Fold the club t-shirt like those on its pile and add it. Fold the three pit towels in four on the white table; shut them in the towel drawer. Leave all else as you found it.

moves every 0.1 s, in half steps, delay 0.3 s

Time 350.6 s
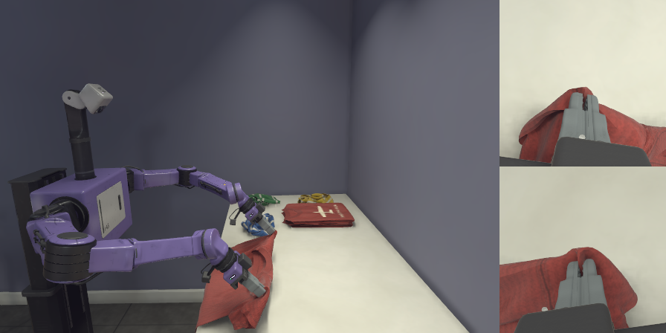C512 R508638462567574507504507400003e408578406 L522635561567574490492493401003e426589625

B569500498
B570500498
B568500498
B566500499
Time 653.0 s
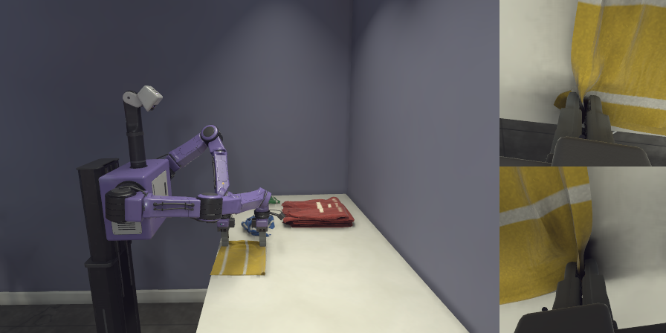C512 R509663590500600500507500600006e462593522 L467663593500600500493500400008e452546647

hold
hold
hold
R502492491 L498494492
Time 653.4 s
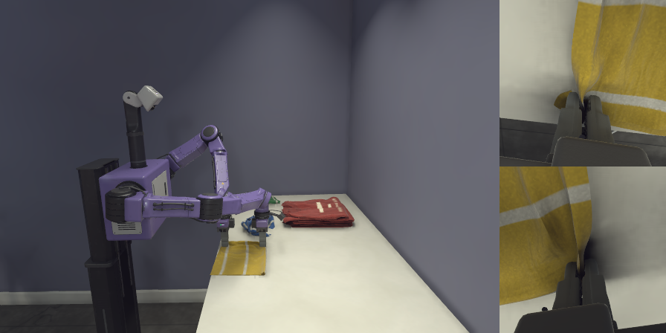C512 R509663589500600500507500600006e462593521 L467663592500600500493500400008e453546646

R500482484 L498484484
R500468473500500500495e507488468 L497470472
R498458466 L497458464500500500495
R498452457 L496454458
R498450455 L497452453
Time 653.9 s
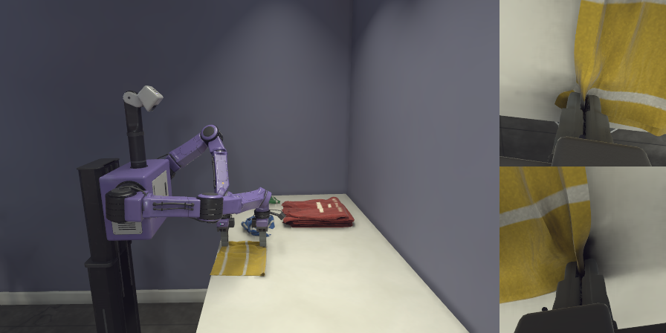C512 R510661587500600500508500600006e462592520 L467661590500600500493500400007e452545646

R497454453 L499454451502500501500
R497454451 L499456451e497488478
R497456451 L497456451
R497456451e497480451 L496456450
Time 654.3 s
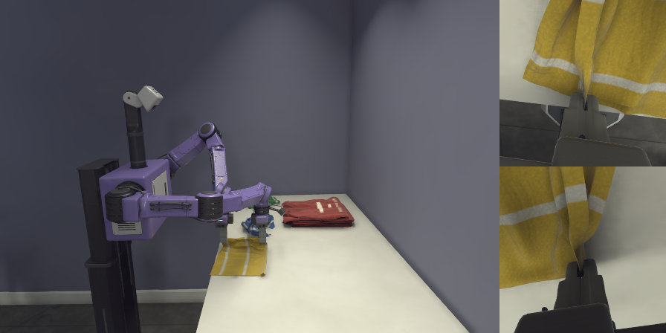C512 R509654580500600500507500600005e463589512 L467654583500600500493500400003e451542643

R496460450 L496458450
R496462448 L496462448
R497470443 L497472443
R496482441 L496482439
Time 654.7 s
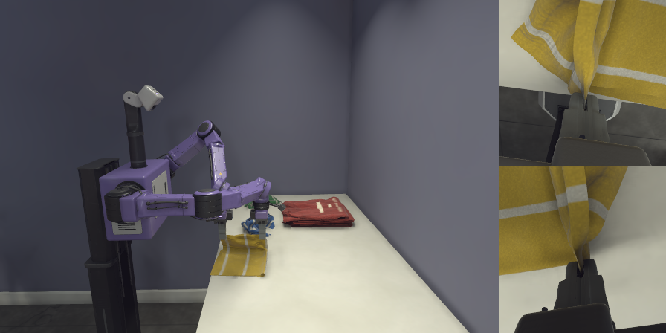C512 R509646572500600500507500600005e463584503 L466646575500600501493501400003e450540639

R496498439 L496498439e509510453
R494514442e487512447 L496514439e513518450
R495528444 L495528444e515524449
R495536446 L495536446
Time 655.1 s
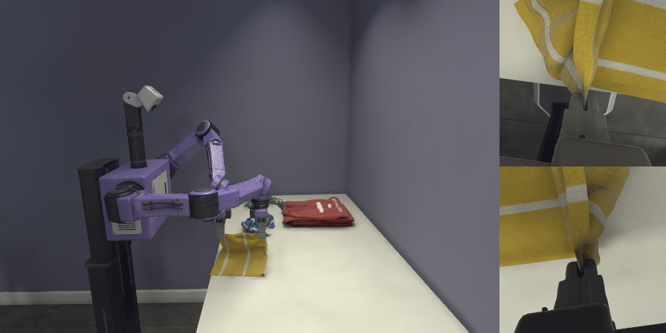C512 R508642563500600500507500600005e462581494 L466642565499600501493501400003e449539633

R496540448 L496540448
R496540448 L496540450
R496540448 L496542450
R496540450 L496540450
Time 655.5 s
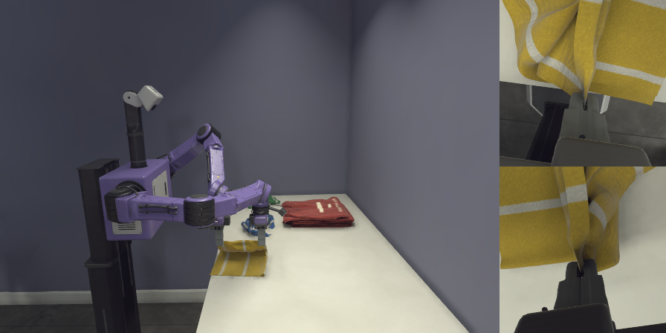C512 R507646553500600500507500600005e460583486 L465646556499600501493501400003e451542624

R496542450 L496542450
R497540451e482524467 L497540451e506538455
R497534460 L497534460
R499526469 L497526472
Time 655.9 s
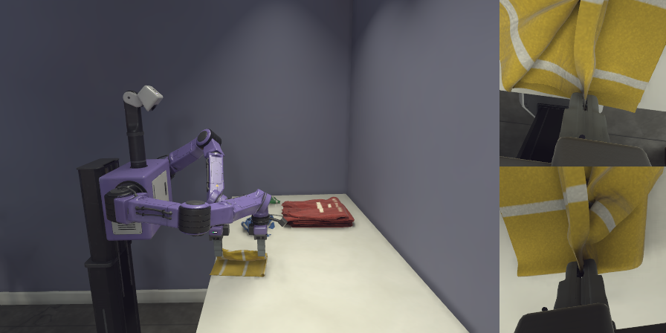C512 R507652546500600500507500600005e457586479 L464652549499600501493501400003e453548614

R498516484 L498514484
L499508494
hold
hold
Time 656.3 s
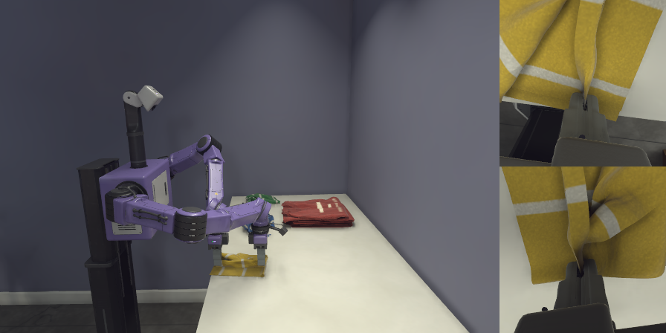C512 R506658538500600500507500600005e454589474 L464659541499600501493501400003e453553607

hold
L500496500500500500510
L498492500498500499517
L498490500
L498490500500500498510
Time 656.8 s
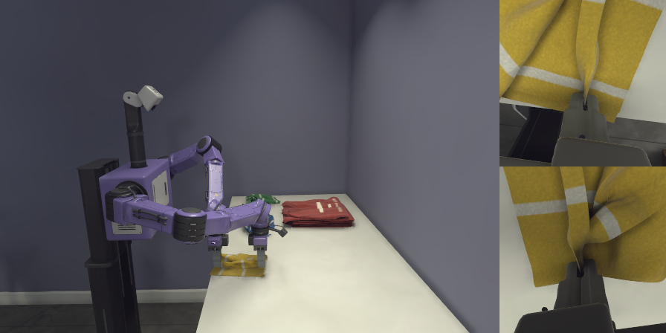C512 R506659538500600500507500600005e454590474 L464659541499600501493501400003e453554606

L498490499500500500500
L496488499500500500507
L494478501
L493466504500500500511
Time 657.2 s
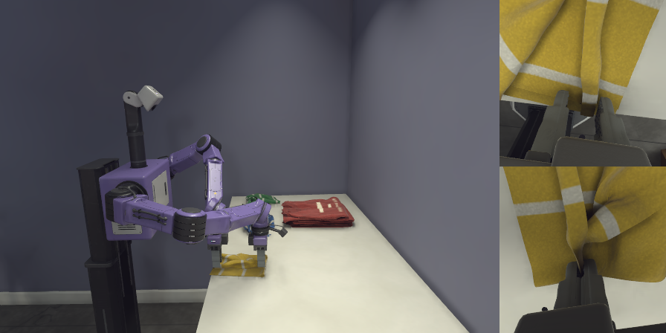C512 R506659538500600500507500600005e454590474 L464658541500600500493500400030e453553607

L492450510
L492438520500500500506e492464537
L496436536
L500442551500500500505
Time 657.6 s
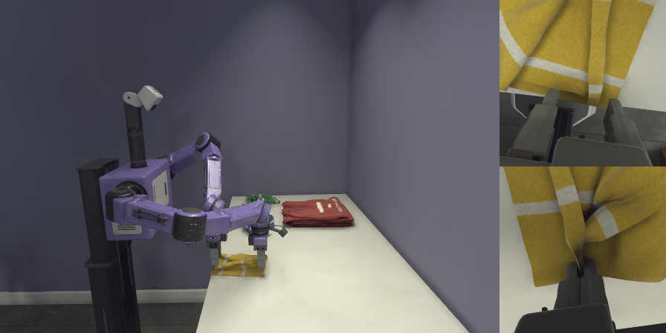C512 R506659538500600500507500600005e454590474 L463654541500600500493500400048e452550608

L503452563
L504460567
L504470559
L502478545e497486546
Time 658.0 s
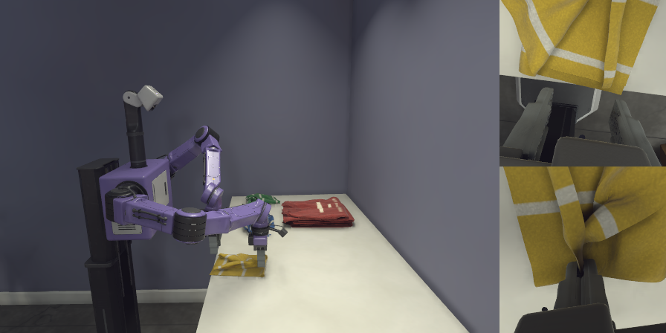C512 R506659538500600500507500600005e454590474 L462644547501600499493499400059e451544615

Le498496527
L501494512
hold
hold
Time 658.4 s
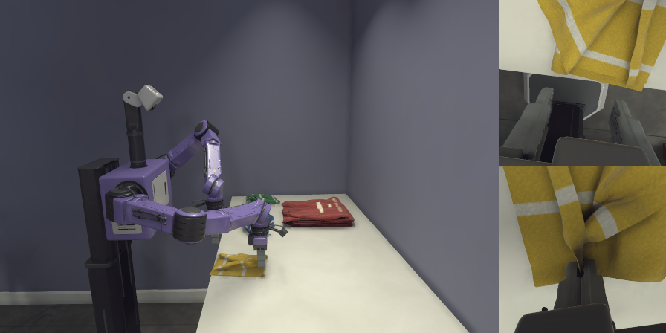C512 R506659538500600500507500600005e454590474 L463639556501600499493499400059e449539625

hold
R500496498500498500510 L504500501500502500500
R501494498500498500518 L507502503
R501492496 L509502504498504500500
R501492496500500500511 L509502504498504500500
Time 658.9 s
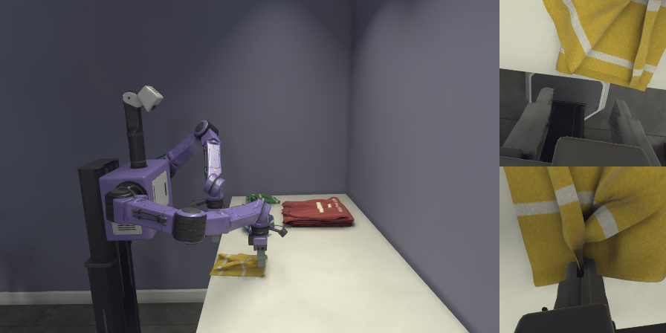C512 R506659538500600500507500600005e454590474 L463638557500600500493500400059e449539627

R499490496 L509502504498504500500
R499488494500500500509 L510502506498504500497
R500480490 L513504509496508501500
R501468485500502500508 L516506515494512501495
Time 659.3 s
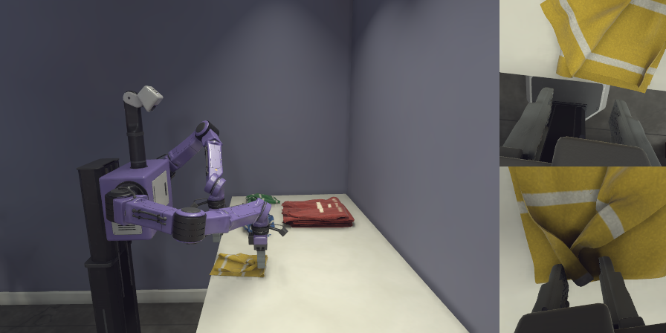C512 R506658537500600500507500600034e454589473 L464639557500600499491499400059e449539628

R501452477500504500500 L522512522492516502500
R502438467500508500500 L529516526490516502500
R508436455500514502500e483476473 L533518525490514502500
R516436447500520502500 L534520521492512502497e519532537
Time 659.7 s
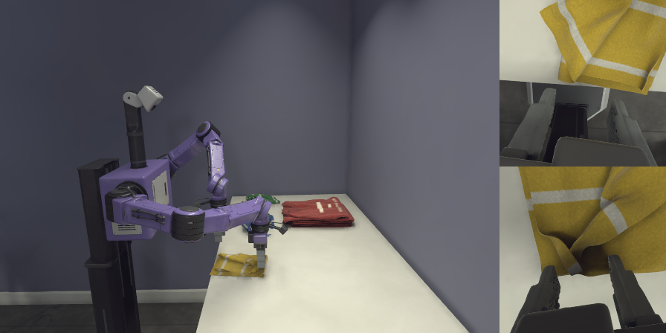C512 R506655536500600500507500600051e453588472 L466639559500600497487497401054e451541631

R523442443500524500500 L533522517494510501500
R527444440500524500504 L532524515494510501500
R527446440500524500500 L532522515494508501500
R524446439500524500500 L532524515494508501497
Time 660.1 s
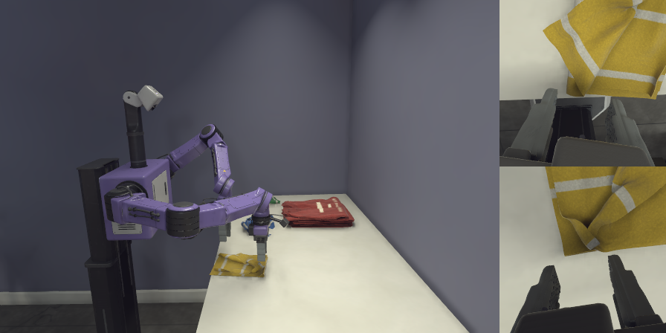C512 R508645529500600500514500599051e450583468 L471642563498600492479491403051e454545637

R519448440500530500500 L530526513494508499500
R511452442498534500500 L528526512496508499500
R506456447500540500500 L523524511496506501500
R501460452500544500503 L521524509496504501500
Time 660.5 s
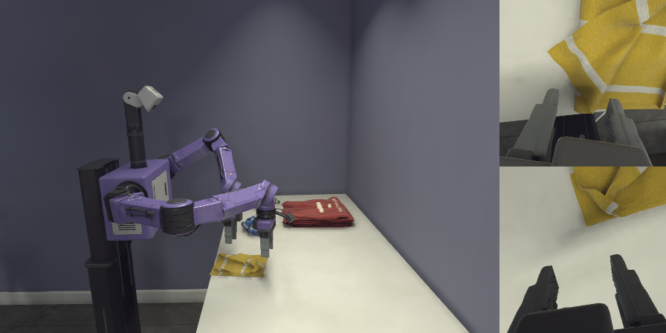C512 R512635519500600500528500596055e448579465 L477646565496599489474488404048e456550641

R500464457500546500500 L519524510496504501500
R499466461500546502500 L518522508
R499468463498546500500 L516522506498504500500e510526508
R500474465498544500500e487486491 L514522505498502500500
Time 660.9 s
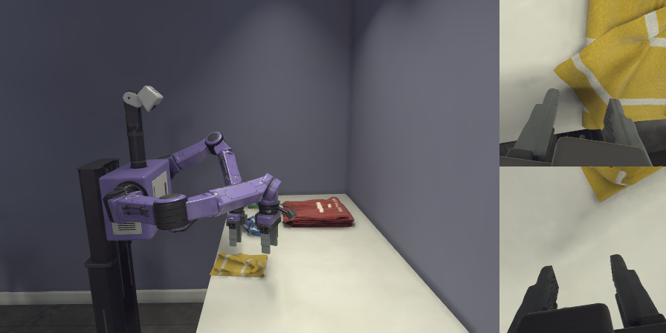C512 R514628510500600500548500588058e445575461 L481650567495599486470485406048e458554643

R499480471498536500500e490492492 L511518504498502500500
R500486482500526500503e492496494 L507514503498502500500
R500492490500516500500
hold
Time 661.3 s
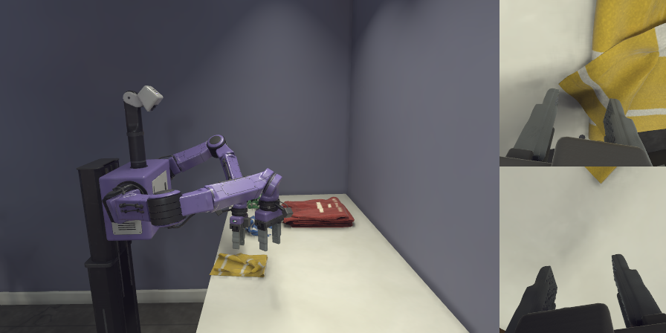C512 R513623503500600500569500572058e442571459 L484654568494599485468484406048e460558645

hold
hold
hold
hold
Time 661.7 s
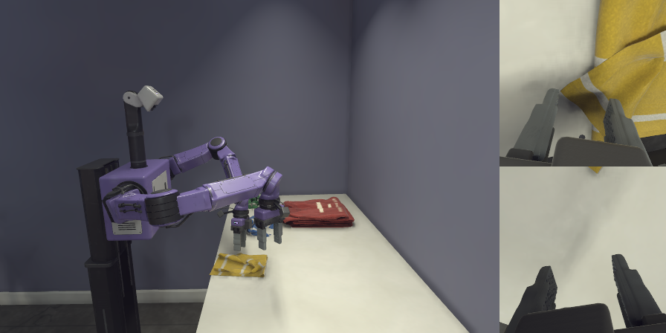C512 R513621501500600500578500563058e441571459 L485656569494599484468483407048e460560645

hold
L500514500
L498528500
L498532500
L500524498498500499500
L500518498
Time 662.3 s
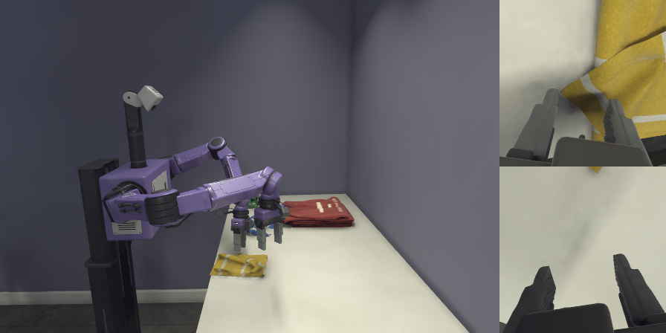C512 R513621501500600500578500563061e441571459 L485657569494599484468483407048e460560645

L498514500
L498510500500500500500
hold
hold
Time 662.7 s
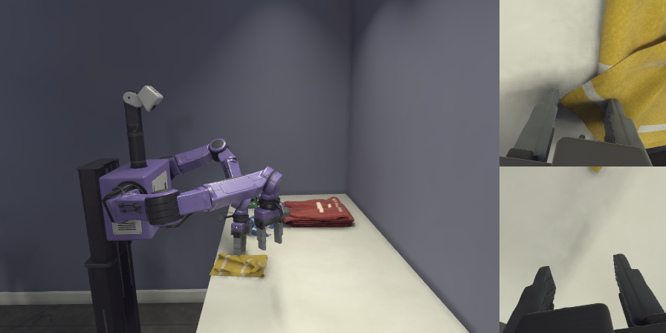C512 R514621501500600500578500563061e441571459 L484661568494598483468482407048e461563644

L500500500500500500497
L500500502500500500508
hold
hold
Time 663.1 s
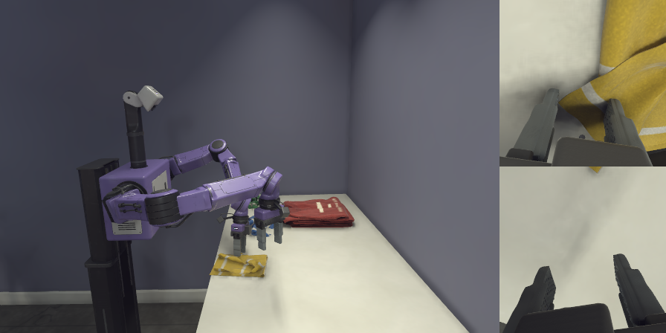C512 R513621501500600500578500563061e441571459 L484662568494598483468482407047e461563644

L500500500
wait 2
L500500498500500500493
L500502498500500500490
L499502496500500500490
L499502496500500500490
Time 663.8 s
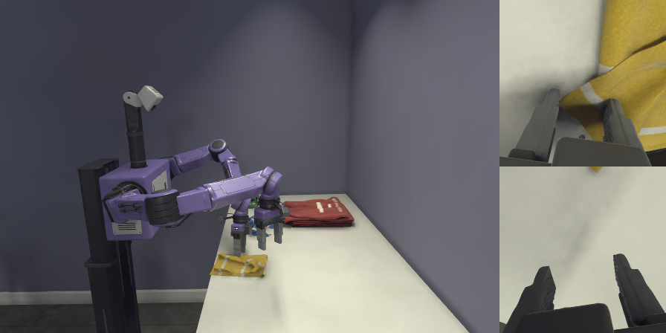C512 R513621501500600500578500563061e441571459 L484662568494598483468482407046e461563644

hold
L499502496500500500493
hold
L497502497500500500493
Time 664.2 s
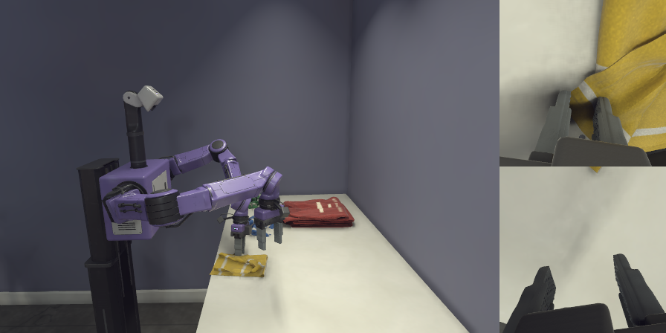C512 R513621501500600500578500563061e441571459 L484662568494598483468482407026e461563643

L497502497
L497502497500500500496
L499502496
hold
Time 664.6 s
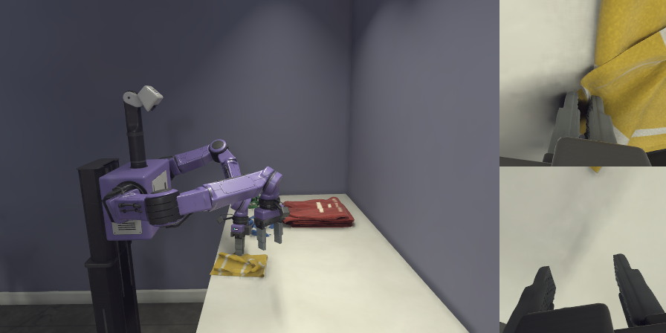C512 R513621501500600500578500563061e441571459 L484662567494598483468482407012e461563643

L500502498
hold
L500502498500500500495
hold
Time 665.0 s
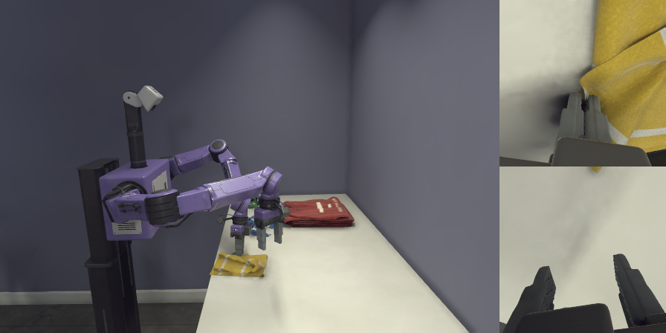C512 R513621501500600500578500563061e441571459 L484663567494598483468482407005e462563642

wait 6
L498492499502502500500
L495480497504504499500
L490464492508506498500e493476489
L487454487510508498500e492470483
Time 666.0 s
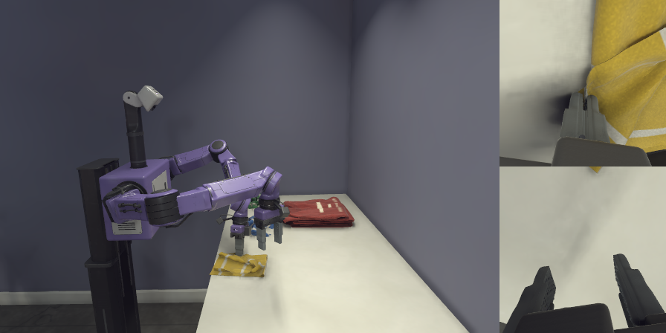C512 R513621501500600500578500563061e441571459 L484663567494598483468482407002e462563642

L481450480512510497500e490466476
L479450474511512495500e490468467
L476456467511514495500
L475462463511514495500
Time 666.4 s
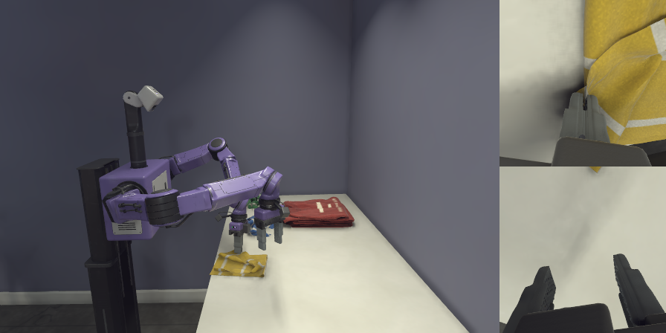C512 R514621501500600500578500563061e441571459 L483658566495599486465485407002e461560640

L473468457511514495500
L473474455511516495500
L470480454509516494500
L470488452509518494500
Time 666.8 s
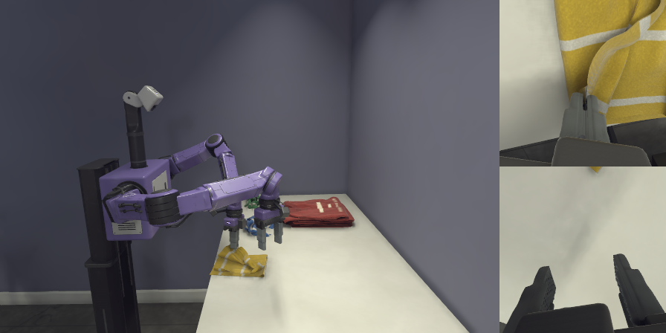C512 R513621501500600500578500563061e441571459 L479651561496600492459491409002e459555634

L470500452507518494500e495504446
L470512452507518496500e497512445
L473524455505518497500e500520447
L473530455505518497500e497522445
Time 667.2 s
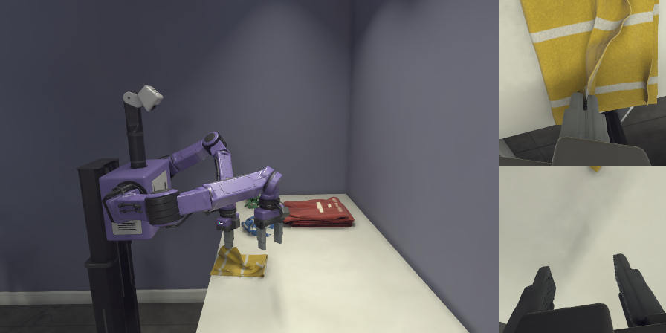C512 R513621501500600500578500563061e441571459 L474647553499600499450499414002e457552625

L473534457505516495500e496524448
L474536459505516495500e493524446
L474538461505514495500e494526448
L475538463503514497500
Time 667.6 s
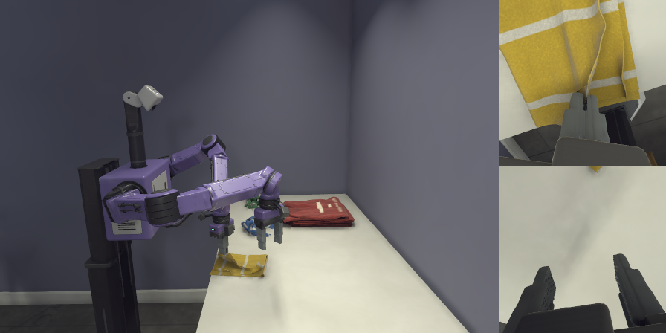C512 R514621501500600500578500563061e441570459 L470650545502600503441504419002e457554616

L480532470503510497500
L487524479501508498500e498524476
L491514488e502518489
hold
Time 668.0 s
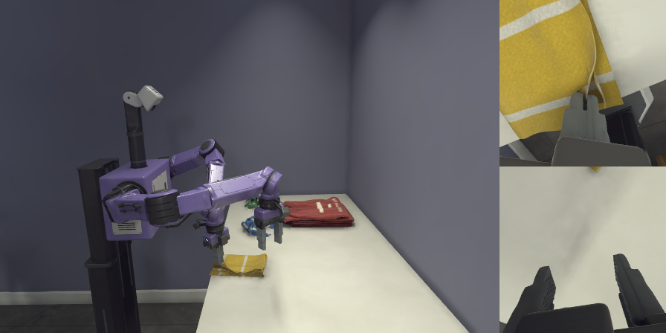C512 R513621501500600500578500563061e441570459 L465656538505600506435508425002e456559607

hold
L500500500
hold
hold
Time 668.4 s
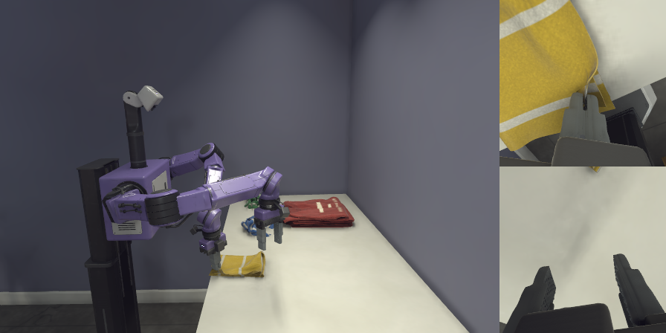C512 R513621501500600500578500563061e441571459 L463659535506600507432509427002e456562604

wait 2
L500500500500500500510
L500498498500500500508
L500494498500500500508
L498492499
L498492499500500500509
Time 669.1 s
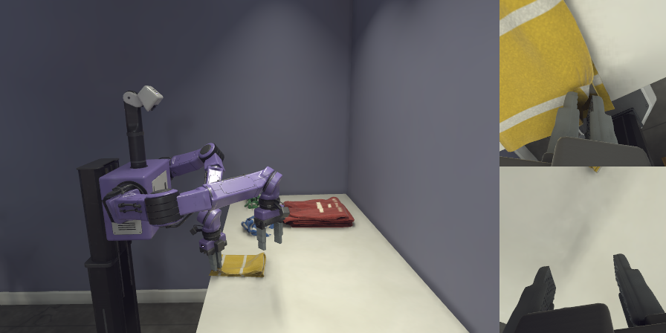C512 R513621501500600500578500563061e441571459 L463659535506600507432509427011e456562604

L498492499
L497492497500500500505
L489486488
R498500500500502500503 L483478479500500500507
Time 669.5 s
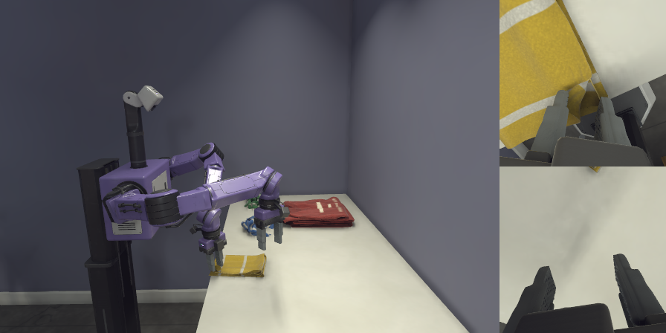C512 R513621501500600500578500563061e441571459 L463658535506600507432509427030e456562604

R494500499500506500500 L479458482498500500500
R490500500500514500505 L482438492497500503504
R482498500500522500500 L490424511495500505500e501462541
R476498502500528500505 L497418530494500508503e506460560
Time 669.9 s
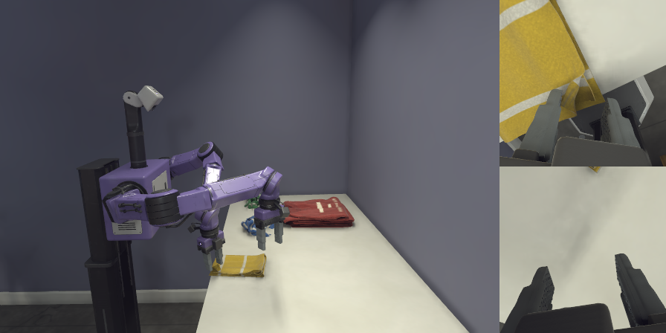C512 R513621501500600500578500563064e441571459 L461655533506600507432509427042e455561603

R470498503500530500500 L502420545494500508500e507460574
R464500503500530502505 L504422552493500506506e504460579
R462500503500532502500 L504430561495500505500e501464582
R460500505500534500504 L506436568497500503505e498466585
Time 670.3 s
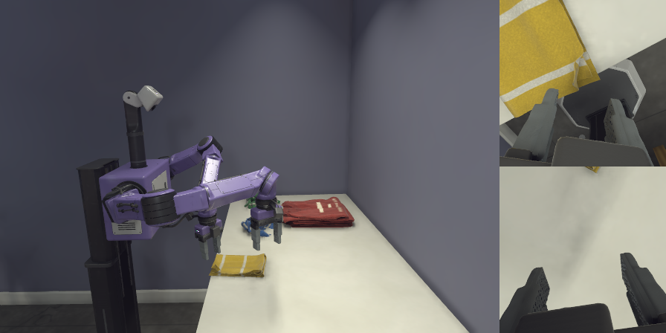C512 R510621501500600500585500552074e439570457 L460643535503600503432504427049e454555608

R461500507500534500500 L508446576
R462498511500532500503 L511452582500500502505
R462500515500530502500 L512460586
R465500517500528502503 L513466589500500502504e486484590
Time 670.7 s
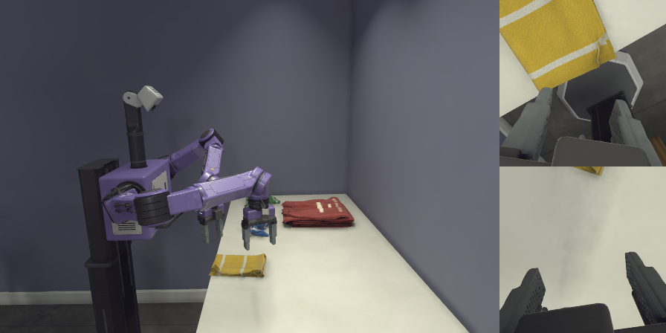C512 R504621501500600500594500535083e436569454 L461631545501600500432500427060e455548622

R465500519500526500500 L514470591e485490592
R467498518500524500500 L513474589e482494589
R471500515500520500500 L512478575e482496570
R478500511500514500500 L509486555e485498551
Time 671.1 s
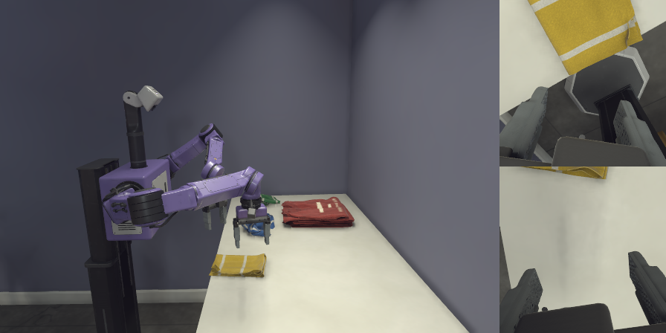C512 R498621504500600500598500518089e432568452 L463624559500600499432500427069e453543636

L505492532e492500529
hold
hold
hold
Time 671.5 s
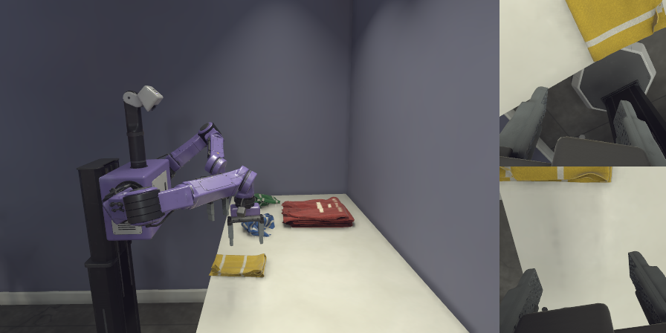C512 R494621506500600500600500508089e430567451 L464621570500600499432499427069e450543649

hold
hold
B500500506
B500500515
L500500502 B500500527
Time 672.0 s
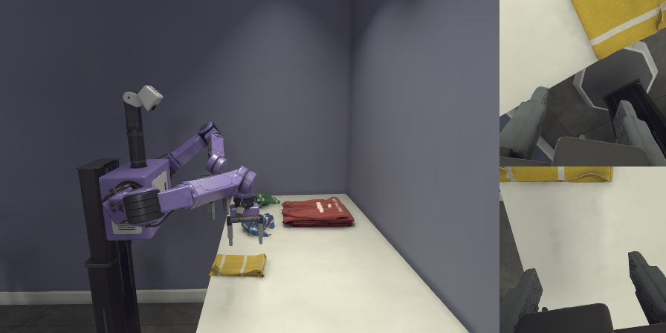C512 R493621506500600500600500507089e430567451 L465621572500600500432500427069e449543651

R501498504 L499500504 B500500537
B500500547
B500500555
L500500502 B500500562
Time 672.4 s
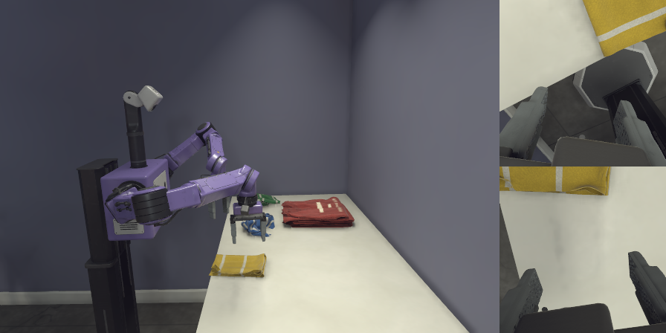C512 R497621513500600500599500513089e435567453 L464621576500600500436500423069e446543654

R500500502 B500500568
B500500573
L499500502 B500500577
R499500502 B500500579
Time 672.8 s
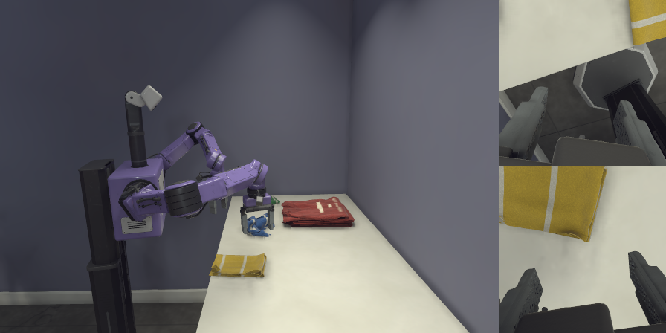C512 R505621535500600500596500529089e453566465 L462621592500600500450500413069e432543665

B500500580
B500500579
B500500576
B500500572
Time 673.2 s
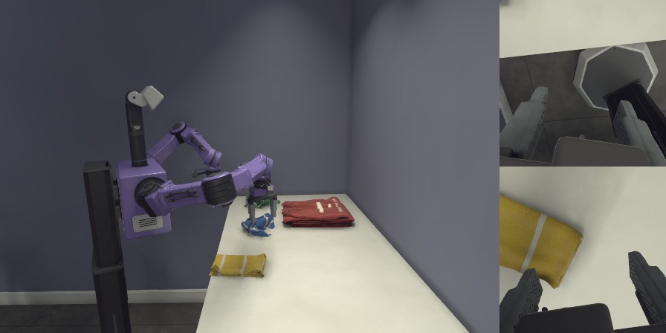C512 R510621566500600500586500551089e476566485 L455621612500600500472500404069e409543675

B500500566
B500500560
B500500552
B500500543
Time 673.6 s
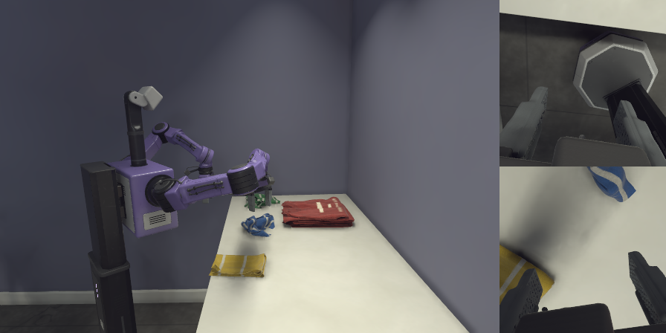C512 R507621597500600500572500569089e493566511 L443621629500600500494500400069e384543681

R501500498 B500500533
L501500498 B500500523
R501500496 B500500512
R501500496 B503500503
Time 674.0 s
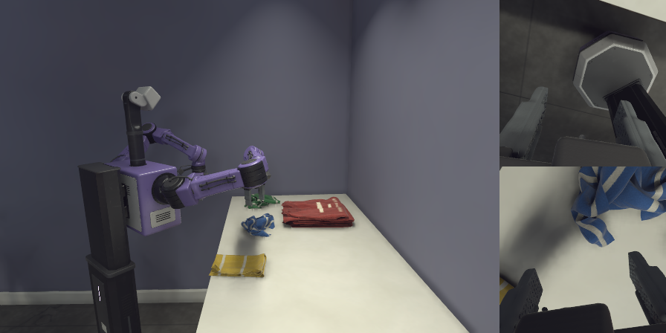C512 R502621617500600500561500579089e501566531 L434621639500600500509500400069e366543681

L501500498 B513500499
R502500500 B528500499
B541500499
B551500499
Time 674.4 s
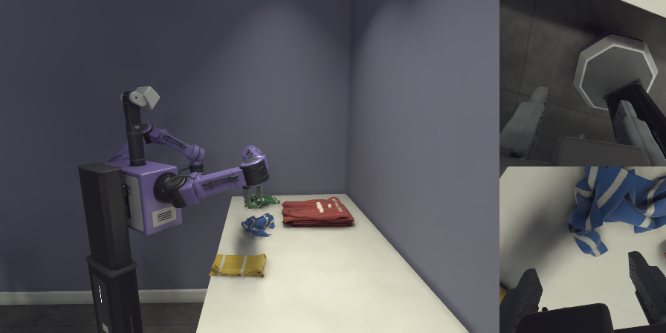C512 R501621621500600500559500581089e503566537 L432621641500600500512500401069e362543680

B558500499
B561500500
B558500500
B552500500
